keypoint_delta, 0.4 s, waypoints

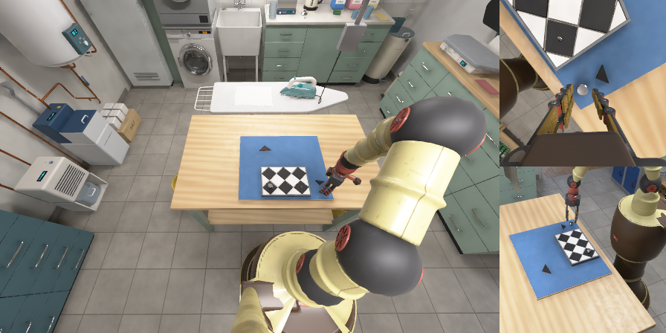R 405 858 381, 0 100 0, 50 0 87, 41. Base. Camera 1809, 0 86 51, 100 0 0

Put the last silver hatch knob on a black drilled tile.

R501525498 B500500500
